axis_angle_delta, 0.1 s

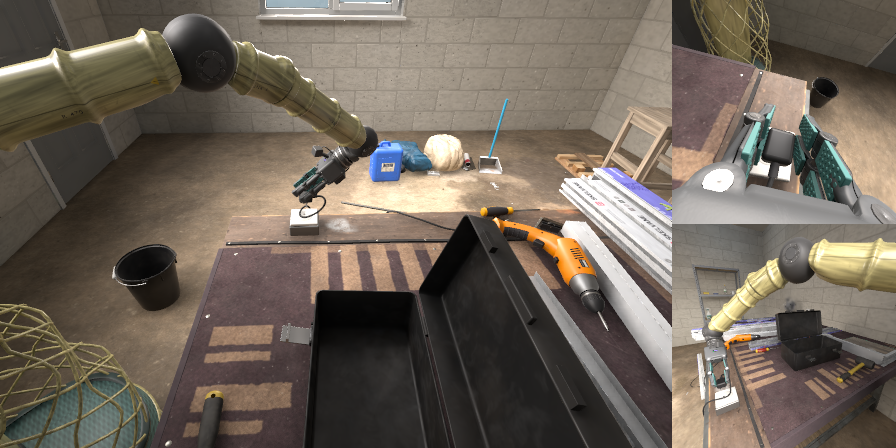R 847 -275 127, -52 53 -67, 73 68 -4, 35. Camera 257 -936 654, 60 53 -59, 67 -74 1

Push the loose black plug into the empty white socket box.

position: -0.7 0.1 -1.1; rotation: 0.81 0.13 0.56 3.3; gripper: 0.1
